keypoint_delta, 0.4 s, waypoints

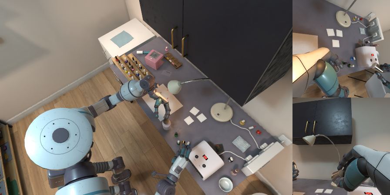R 44 1150 305, 25 47 85, 64 -73 22, 23, tips 21 36 153, 34 80 155, 9 80 154. L -74 1156 538, -8 38 -92, -68 -69 -23, 63, tips 21 -16 153, 34 -100 155, 9 -100 155. Base. Camera 1339, -13 85 51, 99 16 0

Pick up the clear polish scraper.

R557470514498544455484574459t501510498i500495499m500494498 L470501570518541501505551548t500504500i500496500m500497500 B500500500
